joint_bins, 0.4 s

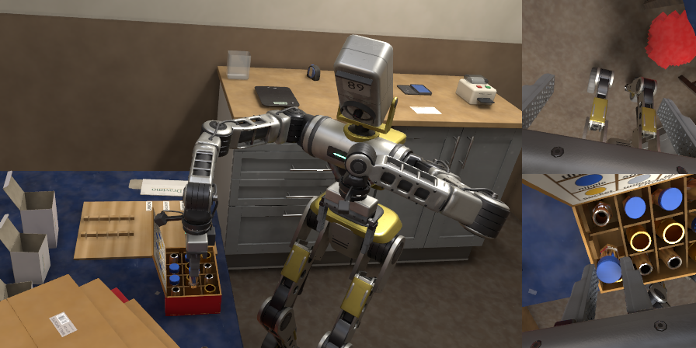R joints 96 17 -97 54 -83 89 -99, 582 -130 131, 0 0 -100, -70 -72 0, 25. L joints 111 42 -85 110 -68 102 -109, 376 148 263, 0 0 -100, 0 -100 0, 110. Torso joints 363. Base. Camera 1339 521 995, -72 -47 -50, -59 80 11

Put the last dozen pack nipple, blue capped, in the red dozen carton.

124 127 127 126 127 125 127 0 128 128 128 128 128 128 128 255 128 128 128 128
